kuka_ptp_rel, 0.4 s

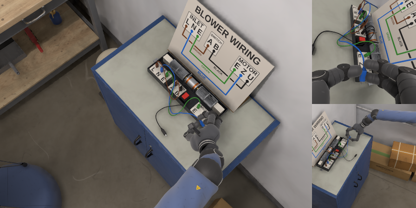R joints 64 68 -79 70 -37 22 108, 908 -652 116, 56 44 -70, 83 -31 46, 4, tips 0 -15 158, 15 9 160, -15 13 160. Torso joints 902. Base. Camera 536 -736 1184, 28 23 -93, 64 -77 0

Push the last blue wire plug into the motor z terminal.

PTP_REL {A1 -12.39, A2 0.64, A3 6.44, A4 1.96, A5 23.02, A6 1.01, A7 20.85}
GRIP(0.0)
